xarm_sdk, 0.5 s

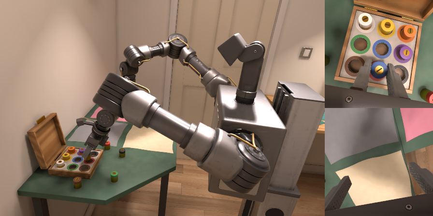R 570 -303 151, 0 0 -100, 0 -100 0, 110. L 632 42 67, 46 5 -88, 12 -99 0, 28. Base. Camera 204 772 642, 15 -90 -40, -98 -19 7
right.set_servo_cartesian([569.6, -303.5, 150.7, 180.0, 0.0, 0.0])
right.set_gripper_position(850)
left.set_servo_cartesian([632.3, 42.5, 67.3, 179.9, -27.8, 7.0])
left.set_gripper_position(217)
base.move(0.0, 0.0, 0.0)

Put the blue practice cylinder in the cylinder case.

right.set_servo_cartesian([569.4, -303.7, 150.5, 180.0, 0.1, 0.0])
left.set_servo_cartesian([673.8, 44.8, 60.6, 179.8, -27.9, 7.0])
left.set_gripper_position(2)
